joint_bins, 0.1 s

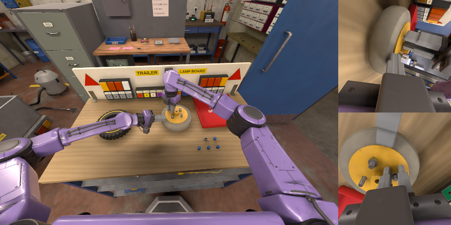R joints 88 9 96 61 -56 -115 -49, 591 -18 77, 0 0 -100, 66 75 0, 17. L joints 79 53 82 109 -51 -13 43, 538 27 67, 37 -85 -36, 14 -33 93, 0. Torso joints 734. Base. Head -1 48. Camera 127 -1 568, 67 -1 -74, -1 -100 0

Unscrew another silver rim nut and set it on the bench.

128 128 128 128 128 128 128 1 128 128 128 128 128 128 128 0 128 128 128 128 128 128
